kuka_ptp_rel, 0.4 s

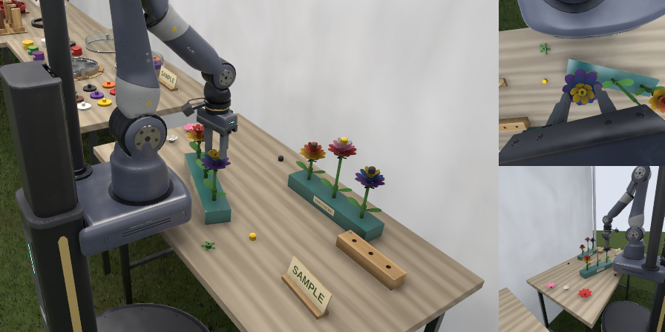R joints 2 4 130 0 46 -14, 277 -8 211, 0 0 -100, -19 98 0, 47. Torso joints 550. Base. Camera -359 -1013 876, 52 69 -51, 82 -57 6

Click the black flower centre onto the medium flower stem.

PTP_REL {A1 -4.04, A2 3.78, A3 -7.12, A4 -0.11, A5 3.24, A6 5.29}
GRIP(40.9)
